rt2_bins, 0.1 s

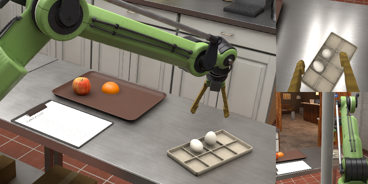R 922 -384 150, 29 12 -95, 39 -92 0, 96. Camera -419 -840 867, 79 44 -43, 51 -86 7

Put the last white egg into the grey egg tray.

0 119 132 137 128 128 128 0
